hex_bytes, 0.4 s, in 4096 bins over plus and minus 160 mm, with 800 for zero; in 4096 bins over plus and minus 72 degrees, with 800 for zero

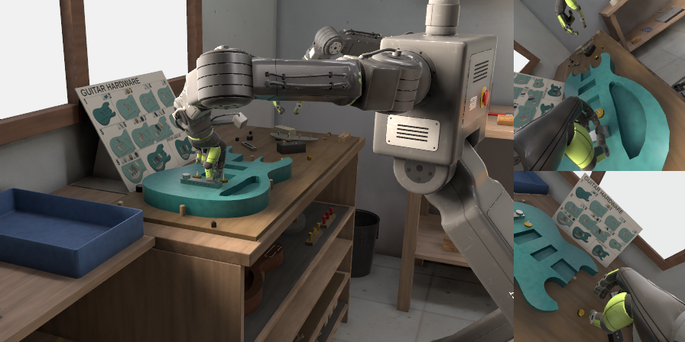R 97 311 1632, 0 100 0, -96 0 29, 27, tips 15 26 124, 24 68 125, 6 68 125, -10 40 66, -21 39 60. L -94 424 1308, 0 100 0, -24 0 -97, 6, tips 18 -32 106, 18 -61 108, 6 -45 63, -10 -43 56, -22 -42 51. Base. Camera 496, 0 29 96, 100 -1 0

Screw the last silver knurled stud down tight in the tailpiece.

7FD803802800800800B6B80080080080080080080080080080080080080080080081B7E68027FF7FFCF3FFF800800800800800800800800800800800800800800800800800800
